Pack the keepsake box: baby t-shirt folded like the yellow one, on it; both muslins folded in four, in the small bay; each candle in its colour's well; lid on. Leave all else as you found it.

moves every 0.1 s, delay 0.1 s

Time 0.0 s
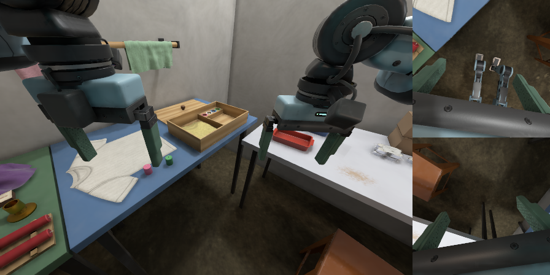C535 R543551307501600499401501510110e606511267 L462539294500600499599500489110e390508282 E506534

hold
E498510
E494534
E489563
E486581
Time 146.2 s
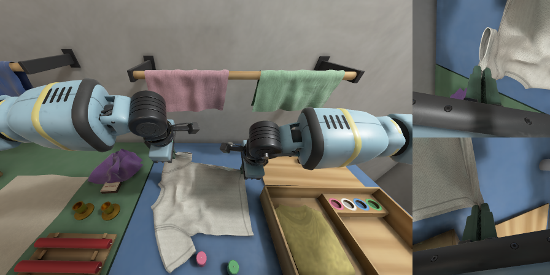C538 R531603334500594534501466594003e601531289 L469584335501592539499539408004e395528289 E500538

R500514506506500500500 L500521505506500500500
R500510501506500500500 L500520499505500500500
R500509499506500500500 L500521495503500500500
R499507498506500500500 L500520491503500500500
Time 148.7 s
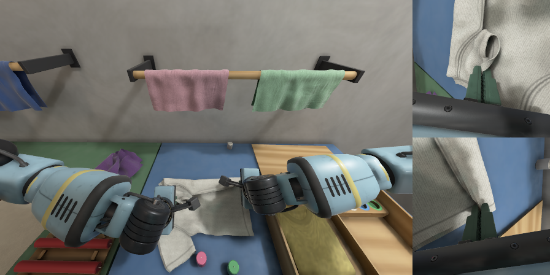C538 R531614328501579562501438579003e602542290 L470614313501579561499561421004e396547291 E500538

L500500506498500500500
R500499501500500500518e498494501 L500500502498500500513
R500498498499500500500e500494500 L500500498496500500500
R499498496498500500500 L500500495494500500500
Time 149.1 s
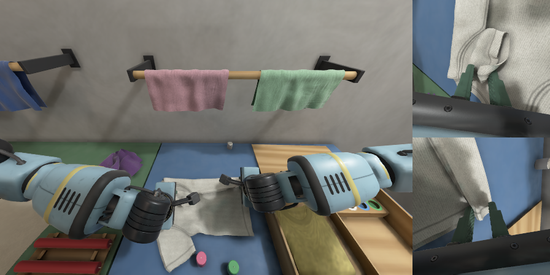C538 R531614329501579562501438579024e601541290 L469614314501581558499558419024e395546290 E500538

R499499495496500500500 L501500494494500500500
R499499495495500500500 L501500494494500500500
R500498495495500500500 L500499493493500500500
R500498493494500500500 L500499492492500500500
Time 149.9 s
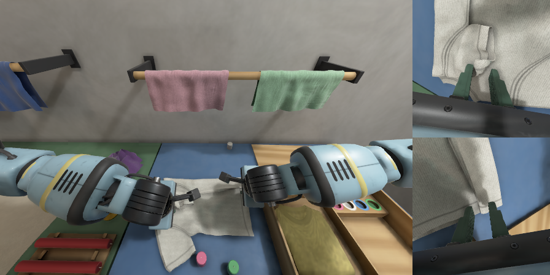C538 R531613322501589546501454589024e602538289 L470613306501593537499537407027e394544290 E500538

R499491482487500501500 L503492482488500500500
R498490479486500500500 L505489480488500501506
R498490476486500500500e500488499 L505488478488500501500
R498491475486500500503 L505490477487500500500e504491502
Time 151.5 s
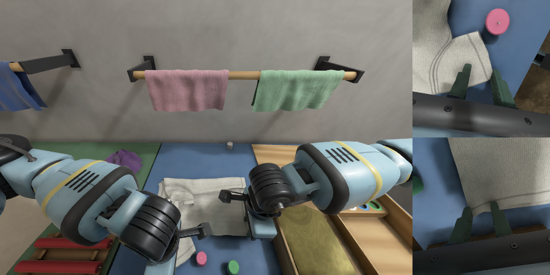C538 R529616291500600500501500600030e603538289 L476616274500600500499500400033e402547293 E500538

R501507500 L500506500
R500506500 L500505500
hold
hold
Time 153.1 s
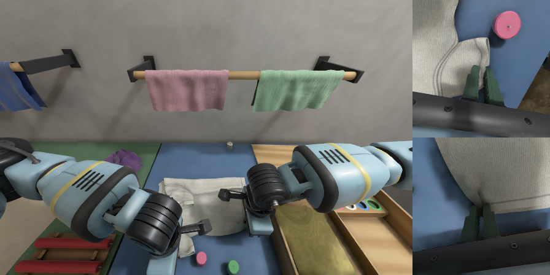C538 R529618294500600500501500600008e602540289 L476618277500600500498500400009e401549293 E500538

R500501503 L500502503
R500501503 L500502503
R500501503 L500502504
L499502504
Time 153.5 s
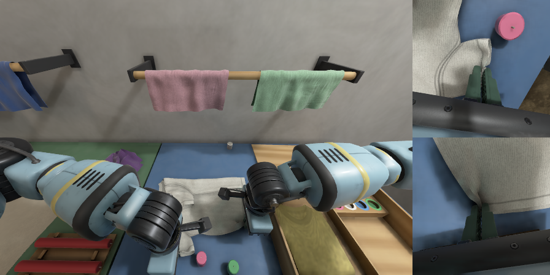C538 R529618295500600500501500600004e602540289 L476618277500600500499500400005e401549293 E500538

R500501502500500500490
hold
hold
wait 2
R501500501498500500500 L498501501499500501500
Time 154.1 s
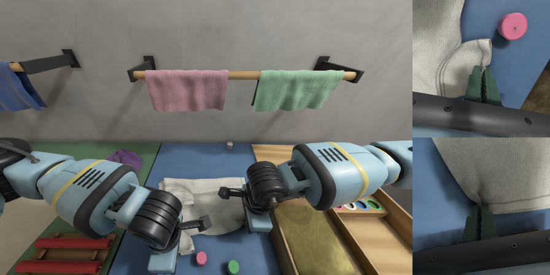C538 R529618295500600500501500600004e602540289 L476618278500600500499500400005e401549293 E500538

R501499501497500500500 L496499501497500500500
R501498501496500500500 L494498502496500500500
R501497500495500500500 L494496502496500500500
R501496500494500500500 L495494503496500500500
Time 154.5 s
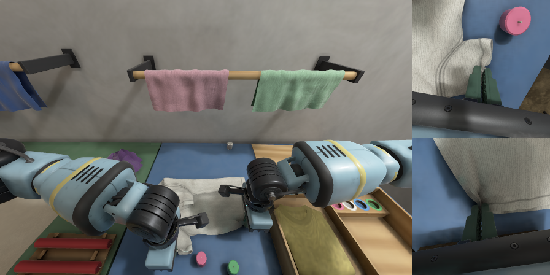C538 R530617295500600494501506600004e603540289 L474617278500600495499495400004e398548292 E500538

R501496501494500501500 L495493503495500500500
R500496502493500501500 L495491505494500500500
R500497502493500500500 L495489508492500501500
R500497502492500499500 L496487513491500501500
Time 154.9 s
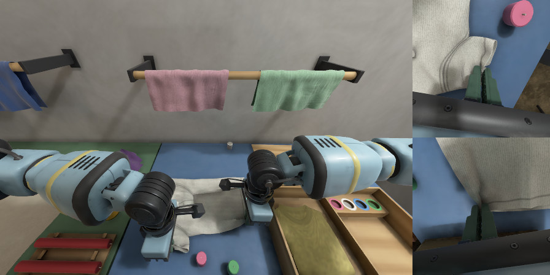C538 R530616296500599484501516599004e602540289 L472613281500599485499485401004e395546290 E500538

R500496503492500500500 L497485518491500500500
R500495505491500501500 L498484522490500500500e502492501
R500495505490500500500e495500503 L499485524489500500500
R500496506489500500500e493501504 L499487529489500500500
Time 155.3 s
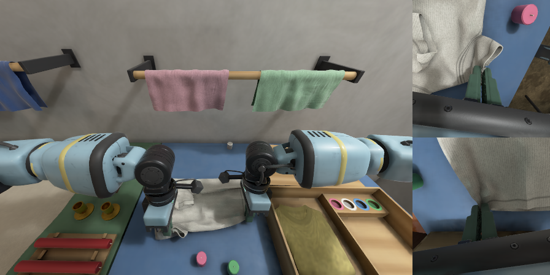C538 R530614298500596471501529596004e601541290 L471606290500596471499471404004e396544291 E500538

R500496507489500500500e491503505 L499489533488500500500
R500498508489500500500 L500493535488500501500
R500499508489500500500 L501497534490500501500
R500500508490500500500 L500502533492500500500
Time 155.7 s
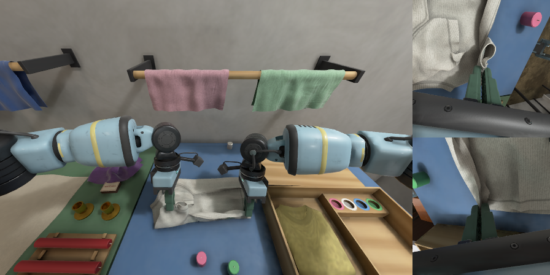C538 R530612301500590456501544590004e597543292 L471603304499589455499455411004e403545294 E500538

R500500507491500500500 L500506531493500500500
R500500507491500500500 L500508528493500500500
R501501506491500500500 L500508525494500501500
R500502505493500500500 L500509520496500501500
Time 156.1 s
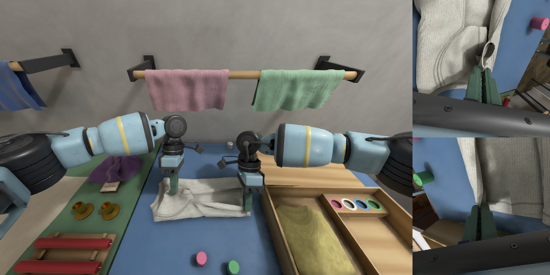C538 R530612304500583444501556583003e592546294 L471605316499584445499445416004e413549297 E500538

R500502504495500500500 L500510517497500500500e519504504
R500503503495500500500 L499510514497500500500
R500503503496500500500 L500510512497500500500
R500504503496500500500 L500511510498500501500
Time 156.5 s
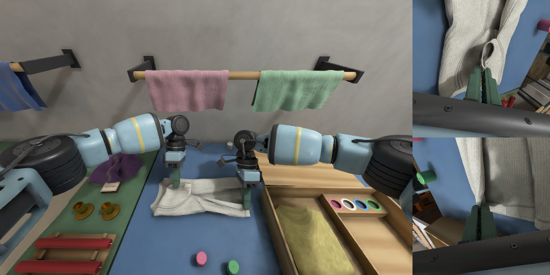C538 R530614306500579439501561579003e590548295 L471609322499581441499441419004e419551298 E500538

R500503502497500500500 L500509508499500501500
R500502500498500500500 L500505504499500500500
R500500500 L500502501
hold
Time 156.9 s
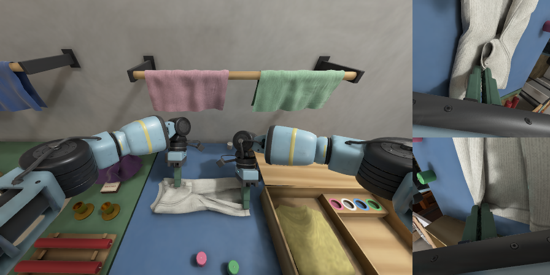C538 R530615306500577436501564577003e588550296 L471612325499580440499440420004e424554299 E500538

hold
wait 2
L501498497501500500500
L502497494
L503497491501500500500
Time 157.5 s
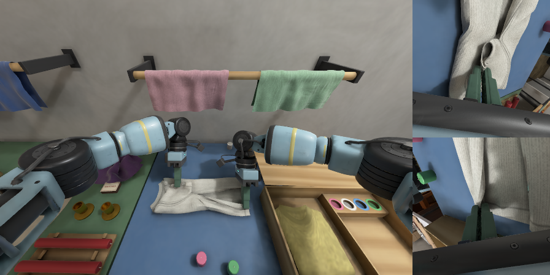C538 R530614307500577436501564577003e588550296 L472612324499580440499440420004e422553299 E500538

R499499500 L504499490
R499500499 L503502490
R499500499500500500510 L503504491500500500510
R500500499501500500500 L502503495
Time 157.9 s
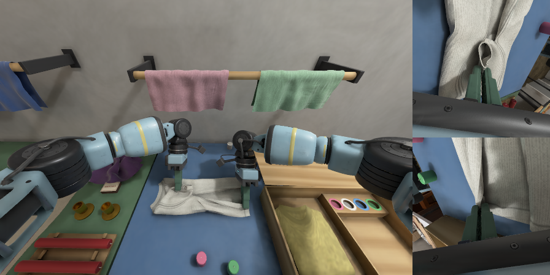C538 R530614306500577436501564577003e588550296 L473612320499581441499441419004e420554298 E500538

R500498500502500500517 L501501499500500500514
R500498502502500500500 L500500502502500500500
R500498504502500500500 L500499504504500500500
R500498505503500500500 L500499504505500500500
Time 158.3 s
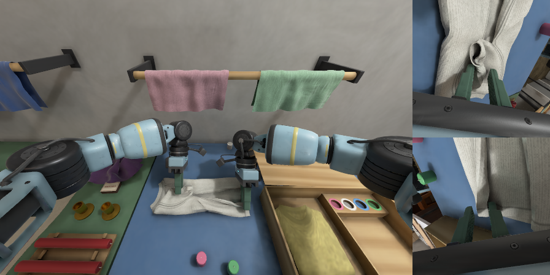C538 R530614307500578438501562578024e588549296 L473612320499582443499443418024e419553298 E500538

R500499505503500500500 L500499504505500500500
R500499506504500500500 L500499504505500500500
R500499506505500500500 L500498504506500499500
R500498506505500500500 L500498504507500499500e493491500
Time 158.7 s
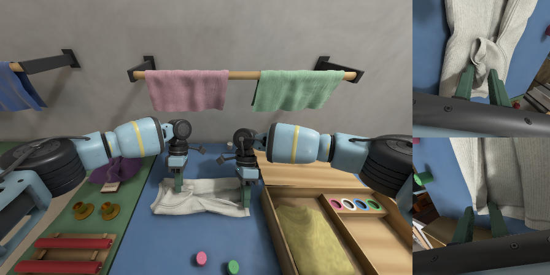C538 R530613309500582442501558582024e589547295 L473612322499586449499449414024e417552298 E500538

R500498506505500500500 L500497505507500500500
R500498505506500500500 L500497505507500500500
R500497504507501500500 L500497505508500500500
R500496503508503499500 L501497505509502499500
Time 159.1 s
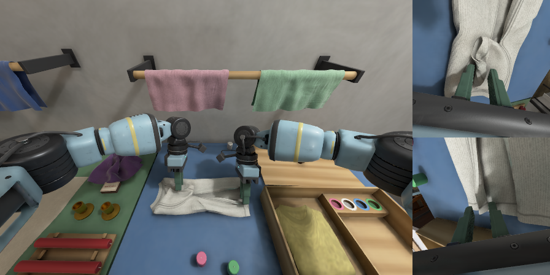C538 R529612311499586449501551586024e590545295 L473611324499591459499459409024e414548297 E500538

R500496501509505498503 L501496505509506499504
R500496500512507498500e513485494 L503495505510509498500
R500495500514510498500 L505495505510511498500
R500494499513511497500 L507494505510512498500
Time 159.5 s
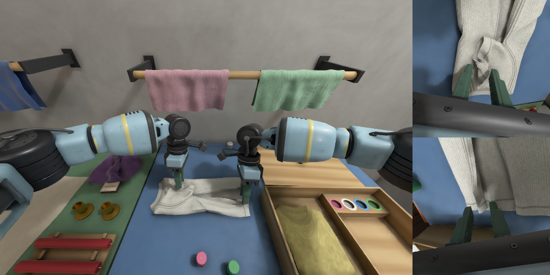C538 R530610312498593464510536593027e595539293 L474609326498596472489472405028e412545297 E500538

R500494499513511497504 L509494504510513498504
R500493499513510497500 L510494504510512497500
R500493498512509498500 L510494504509511498500
R500493498511508498500 L510494504508510498500
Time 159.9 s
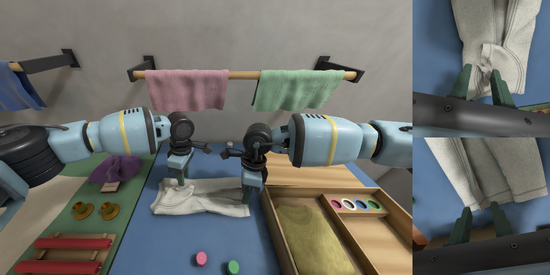C538 R530608311498598481524519595031e599535291 L478607327498599485473485405032e412543297 E500538

R500493498510508498500 L510494503508509498500
R500494497508507498500 L509494502507507498500e501491500
R500495497507506498503 L508495502505506499503e502492500
L505498501503504499500
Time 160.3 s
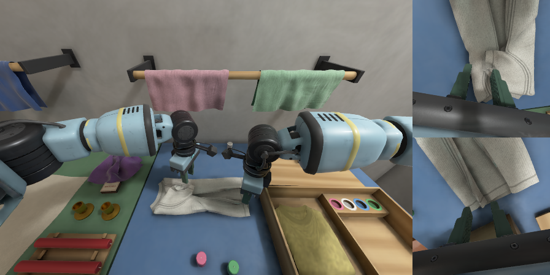C538 R530605310499600497536503593031e601530289 L482604329500600498459498409032e413540297 E500538

R500500499501501500500 L502500500
hold
hold
hold
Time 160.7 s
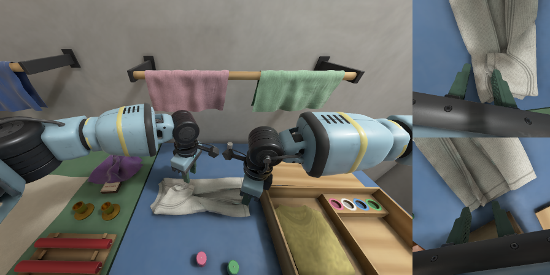C538 R530605310500600500538500592034e601530289 L483604329500600500457500410035e412540297 E500538

hold
R500500499501504500500 L504500501500504500500
R500500498502508500500 L509500502500507500500
R500500497502510501500 L512500502499509500500
R500500496502511501500 L513500502499510499500
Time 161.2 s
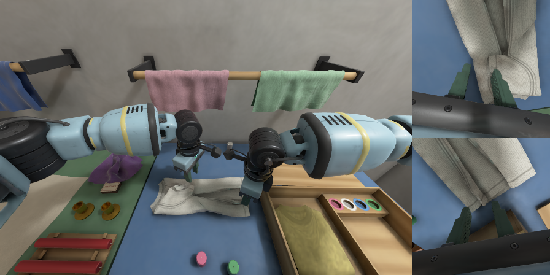C538 R529605309499600502547498588034e602530288 L486604330500600499449500414035e416541298 E500538

R499500496503512501500 L514500502500511499500
R499500496503513501500e502494498 L515500502500512499500
R499500496503514501500 L517500502499513499500
R499500495503514501500 L518500503499514499500
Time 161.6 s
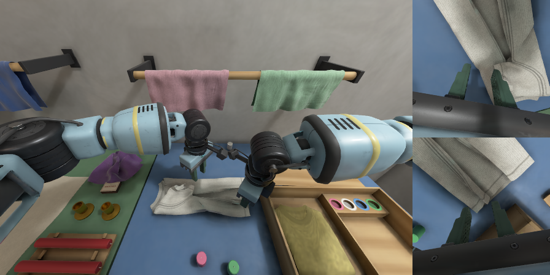C538 R529605307499600507563496577034e602528288 L493604330502600498434500424035e421542299 E500538

R499500496503515502500 L519500503499514499500
R500500496504516502500 L519500502499515499500
R500501496504517501500 L520500502499515499500
R499501496504517501500 L521500502500516499500
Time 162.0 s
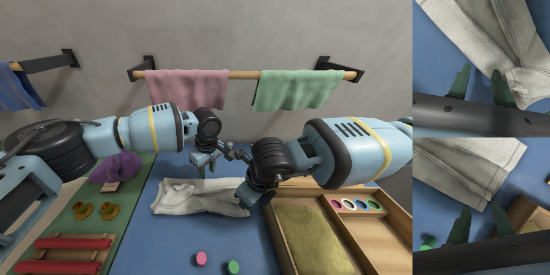C538 R529605306499599512578494563034e603528287 L500604331503600496421500439035e428543300 E500538

R498501497503517502500 L522501502500516499500e522499500
R499501498503517502500 L523501503499516499500
R499503498503517502500 L525502503499517498500
R498505498503517503500 L526505502499517498500
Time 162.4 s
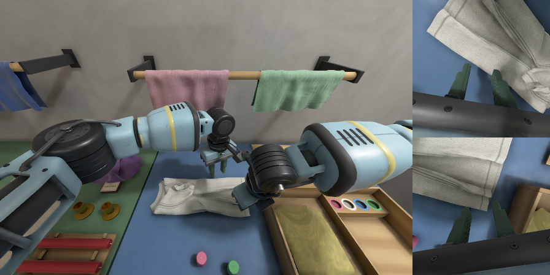C538 R528605305500599517591493540034e602529288 L510604333503600494409501459035e438543300 E500538

R498507498503517504500e497504502 L527508502500517498500
R498509498503517504500 L527512502500517498500
R498510499503516503500 L524514502500516498500
R498511499502515503500 L520514502500515498500
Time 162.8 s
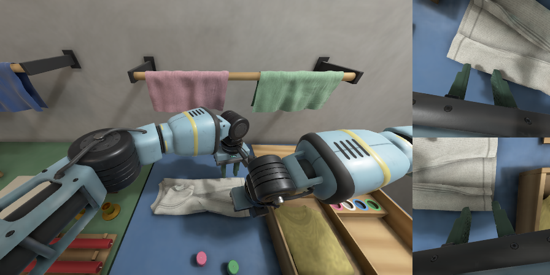C538 R528609304500598522599497516034e601531289 L521609333505600492401503484035e450547299 E500538

R499510499502512503500 L514512501500512499500
R500509500502509502500 L508510501500509500500
R500509500 L505510500500505500500
R500509500 L504509500
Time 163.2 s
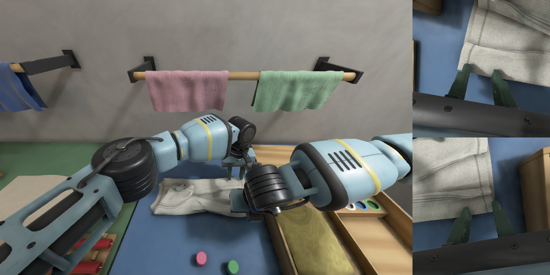C538 R527613304500597525600500499034e600535290 L526613334504600491400504500035e460551296 E500538

R500508500e499503501 L502508500
R500507500e499502501 L501507500500500501500
R500506500e499503501 L501507500
R500506500e500502501 L501506500
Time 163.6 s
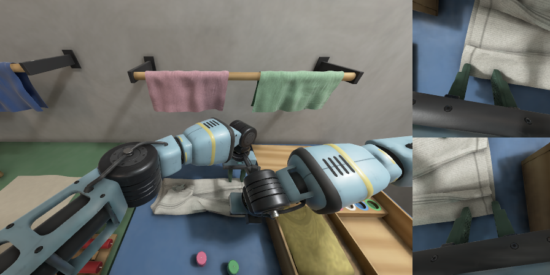C538 R527617304500597524600500499034e599537290 L528617334504600491400504501035e463553295 E500538

hold
R500501501
R500501500
hold
L500502500
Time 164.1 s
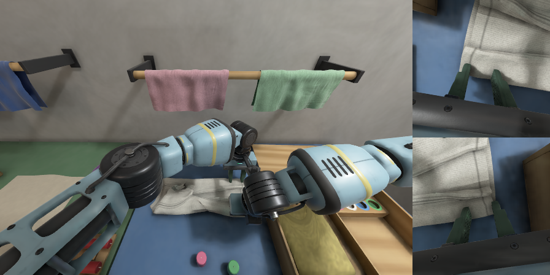C538 R527617304500597525600500499034e599537291 L528617334503600491400504501035e463553295 E500538

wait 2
R500501500
R500502500500500500496 L500502500500500500496
R499502500 L499502500
R498501500499500500495 L498502500500500500492
R498501501 L498502501
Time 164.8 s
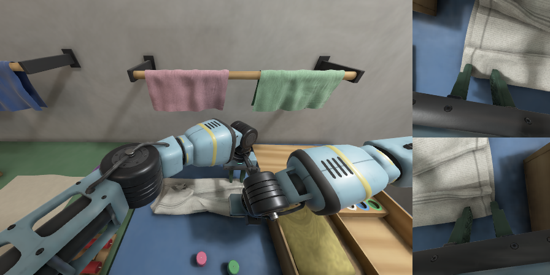C538 R527617304500597525600500499030e599537291 L528617334503600491400503501031e463553295 E500538

R498501501500500500496 L498502501500500500496
R497501500 L497502500
R497501500500500500495 L497502500500500500495
hold
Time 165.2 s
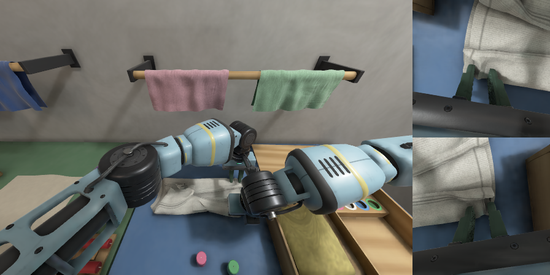C538 R526617303500597524600500499017e598537291 L526617334503600491400503501018e461553295 E500538

R498501501500501500496 L498502501500499500495
R498501501 L497502501
R498501500500500500496 L497502500500500500497
R498501500 L496502500
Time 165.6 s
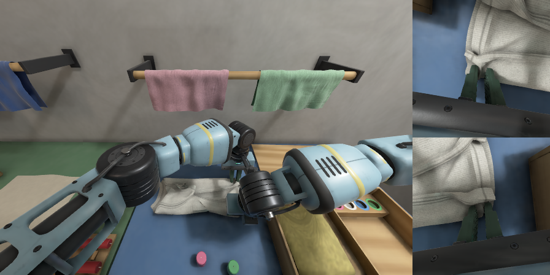C538 R525617304501597524600500499008e597537292 L526617334503600491400503501010e460553295 E500538

R497501501500500500497 L497502500500500500497
R497501501 L497501501
L497502501
R498501500 L497502500
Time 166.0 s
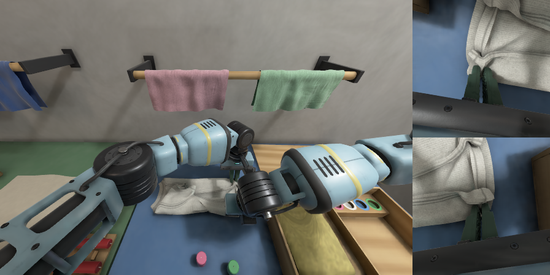C538 R524617304501597525600500499005e596537292 L525617334503600491400503501007e459553296 E500538

R497501500 L497502500
R498501501500500500490
hold
hold
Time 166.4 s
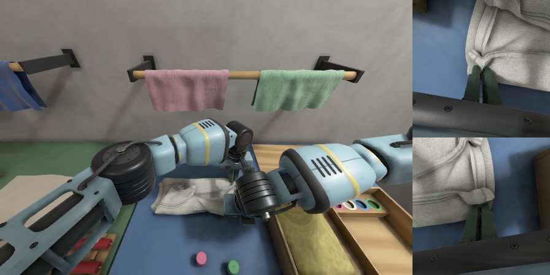C538 R523617304501597525600500499004e595538293 L524617334503600491400503501007e458553296 E500538

R501499500 L499499501
R501495500499500498500 L499496501500500499500
R502491500499500497500 L501493501e498493501
R502488500500500497500 L502489501500500499500
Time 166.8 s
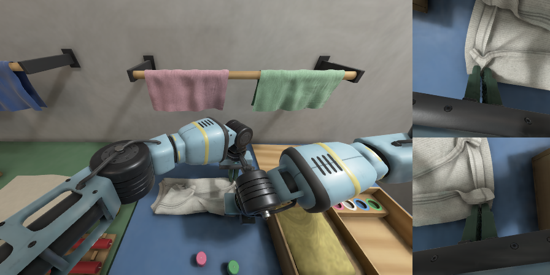C538 R524615303503597524600497499004e595536292 L524615334504600491400504501005e457552296 E500538

R504485498500501496500 L504485500500500498500
R507482498500501495500 L506481498500500496500
R510477497500500494500e501479496 L510477497500500495500e496495501
R514473495500500493500 L515473495500500494500e499488501
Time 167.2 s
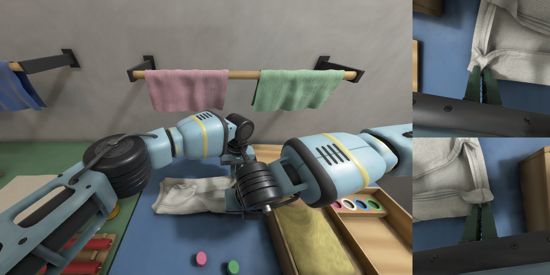C538 R527608303509597524600491499004e595530292 L527607333509599491400509501005e456549297 E500538

R518472493500500493500 L518472493500500493500e500485501
R519473493499500493500 L519472493500500493500
R518476493499500493500 L518476494499500493500
R516479494500500492500 L517480494499500492500
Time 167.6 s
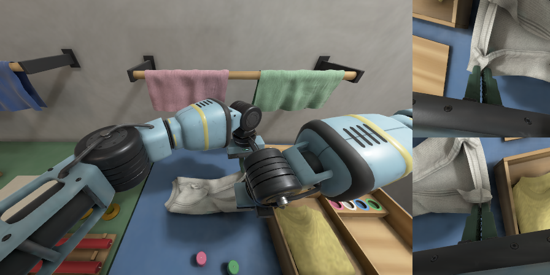C538 R534596300519595524598481499004e598521288 L535596331519598491402519501005e457544297 E500538

R516482494500500493500 L516482495500500493500
R515485495500500494500 L515484495500500494500
R514488495500500494500 L514487495500500495500
R512490496500500495500 L512490496500500495500
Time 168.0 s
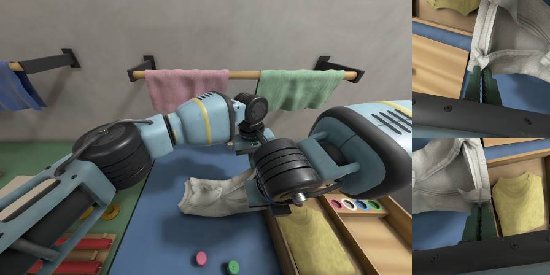C538 R541589298528593524596471499004e599517286 L541589328528596491404528501005e457542297 E500538

R506494498
R502498500500501499500 L502499500
hold
hold
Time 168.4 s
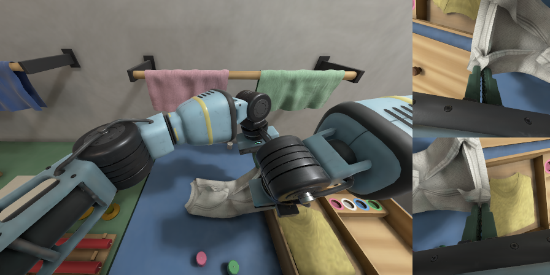C538 R543588297530592524595469499004e600516285 L543588328531595491405531501005e458542297 E500538

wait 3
R495501500 L495501500
R490502500e489496505 L491501500
R487502500 L487502501500501500500
R485502500 L486503501e484499503
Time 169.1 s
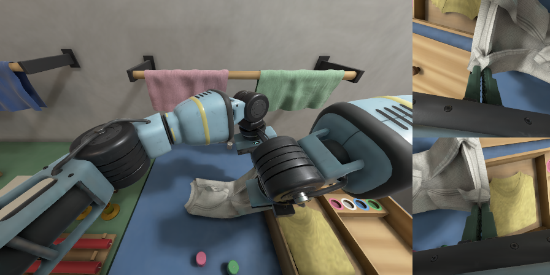C538 R540588297530592524595469499004e596515287 L540588328530595491405531501005e454543298 E500538

R484504501500501500500 L485504501
R483505502 L483504501500501500500
R481505501500501500500 L481505501
R479505501500501499500 L480505501500501499500
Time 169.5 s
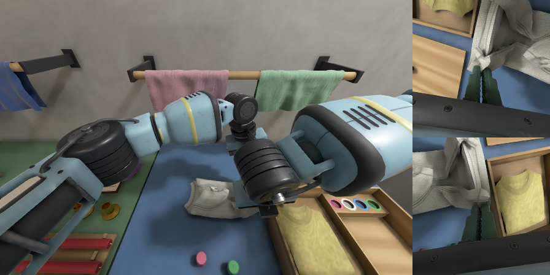C538 R533590298531592524595469498004e588516291 L533590328530595491405531503005e446543299 E500538

R477506502499501498500 L479506502500502499500
R475507503500502498500 L478507503500502498500
R475508503500502499500 L478508503499502498500
R475509502500502499500 L477510503499502498500e476506500
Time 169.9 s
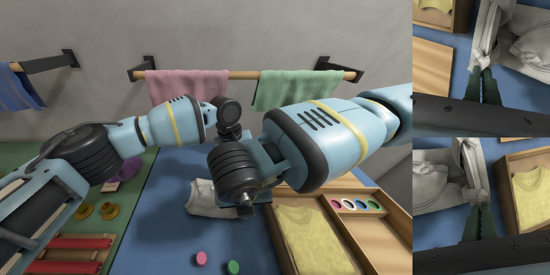C538 R524592299533592523594467496004e578517294 L526592329532594490406533505005e439546300 E500538

R475511503500502498500 L477511503500502498500
R475513503500501497500 L476512503500501498500
R476514503500501497500 L476514503500501497500
R476515503500501497500 L477515503500501497500
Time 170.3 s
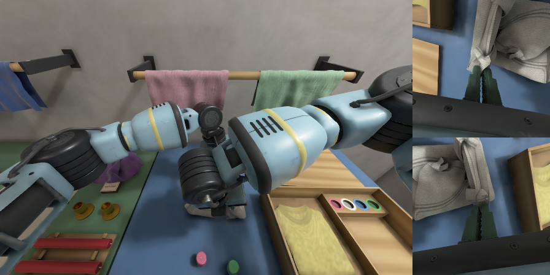C538 R512598300537590522593464493004e562522298 L514598331535593489407536507005e425551299 E500538

R478515503500501497500 L479516503500501497500
R480515503500500497500e471508500 L481515502499501497500
R482515502500500497500 L482514502499501497500
R484514501499501497500 L484514502500501497500
